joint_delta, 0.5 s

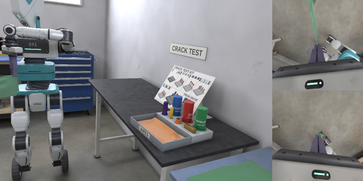R joints 106 47 -92 93 -79 99 96, 484 -253 183, 0 0 -100, -75 -66 1, 3. L joints 106 -3 -86 89 -74 93 44, 350 -97 184, 0 0 -100, -75 -66 1, 2. Torso joints 359. Base. Camera 1748 108 489, -88 38 -28, 38 92 8

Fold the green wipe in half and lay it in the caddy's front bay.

R500497500499499501503499 L500501500501500500499499 B500500449
